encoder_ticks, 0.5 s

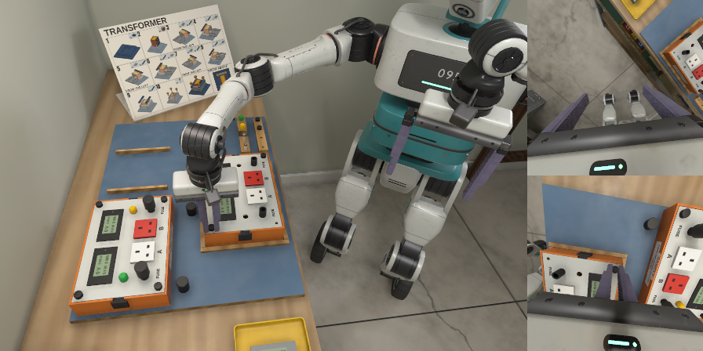R joints 80 39 -69 53 -105 98 -23, 596 -375 81, 0 0 -100, 58 -82 0, 13. L joints 119 13 -92 80 -62 100 -111, 439 22 293, 0 0 -100, 0 -100 0, 128. Torso joints 318. Base. Camera 1001 -63 771, -63 -29 -72, -45 89 4
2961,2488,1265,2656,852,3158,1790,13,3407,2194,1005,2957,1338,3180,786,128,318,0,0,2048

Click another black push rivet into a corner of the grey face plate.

2960,2488,1265,2656,852,3156,1789,24,3407,2194,1005,2958,1338,3180,787,128,318,0,0,2048
